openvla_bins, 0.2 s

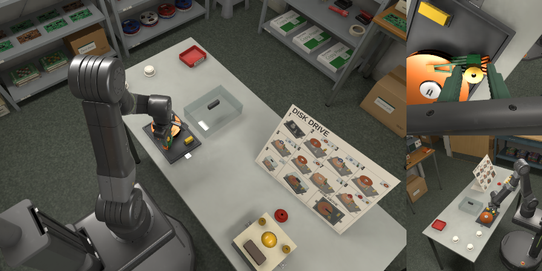R -151 16 1197, -1 53 85, -31 81 -50, 34. Base. Camera 1100, 1 -53 -85

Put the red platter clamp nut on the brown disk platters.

133 118 110 128 128 128 126 128 128 128
